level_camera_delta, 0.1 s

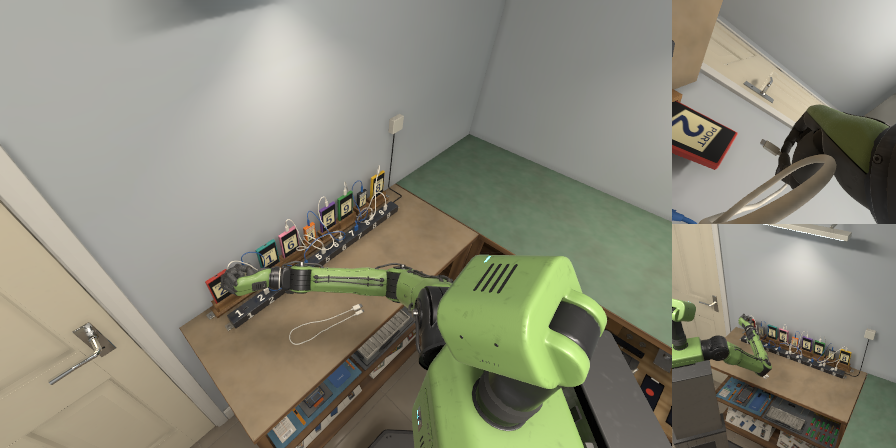R -341 808 608, -82 -7 57, -56 -13 -82, 0, tips 17 38 107, 19 52 109, 7 45 63, -10 43 56. Base. Camera 1041, -2 72 70, 100 3 0

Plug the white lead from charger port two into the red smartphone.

R453506527502526490500t504523484i505480483m500500500r500500501 B500500500
